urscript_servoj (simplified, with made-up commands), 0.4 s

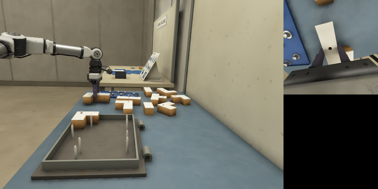R joints -99 103 101 76 75 83 31, 530 538 50, 0 0 -100, -9 -100 0, 43. Torso joints 606. Base. Camera 699 -495 316, 8 96 -25, 100 -8 3
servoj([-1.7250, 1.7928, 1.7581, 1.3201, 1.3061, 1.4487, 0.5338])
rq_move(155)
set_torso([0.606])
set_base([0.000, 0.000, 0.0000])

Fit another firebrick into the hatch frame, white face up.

servoj([-1.7692, 1.9077, 1.6828, 1.4163, 1.2186, 1.5166, 0.3545])
rq_move(179)
